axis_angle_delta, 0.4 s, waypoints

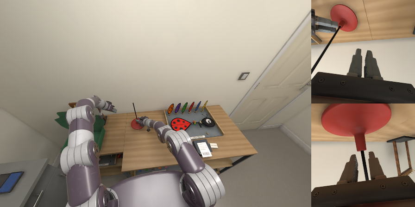R 685 52 91, 68 57 -46, -65 76 -1, 28. L 679 235 264, 37 -31 -88, 48 87 -11, 12. Base. Camera 26 -12 930, 71 -12 -69, -17 -99 0

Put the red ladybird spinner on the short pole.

right position: -5.5 -10.5 3.9; rotation: -0.26 0.81 -0.52 14.4
left position: 0.0 0.0 0.0; rotation: 0.99 0.07 0.08 0.1
base: 0.0 0.0 0.0
